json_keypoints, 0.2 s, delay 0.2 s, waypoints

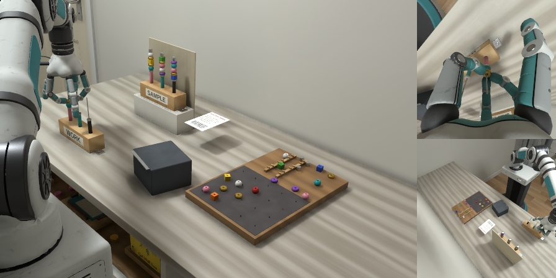R 467 575 106, 0 0 -100, 100 0 0, 12, tips 0 -14 133, 89 -29 145, 8 12 133, -8 11 133, -89 -29 145. Base. Camera -111 -565 622, 64 62 -46, 71 -70 3
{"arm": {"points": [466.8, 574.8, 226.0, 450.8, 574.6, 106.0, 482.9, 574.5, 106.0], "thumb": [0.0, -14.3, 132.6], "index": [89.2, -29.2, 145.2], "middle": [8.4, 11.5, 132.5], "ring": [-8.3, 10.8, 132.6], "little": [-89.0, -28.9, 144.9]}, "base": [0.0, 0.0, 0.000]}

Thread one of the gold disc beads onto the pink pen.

{"arm": {"points": [466.7, 574.9, 224.0, 449.3, 574.7, 104.0, 484.3, 574.6, 104.0], "thumb": [0.0, -15.3, 132.6], "index": [90.4, -29.2, 144.2], "middle": [9.5, 12.8, 132.5], "ring": [-9.3, 12.4, 132.9], "little": [-90.0, -29.0, 144.6]}, "base": [0.0, 0.1, 0.000]}
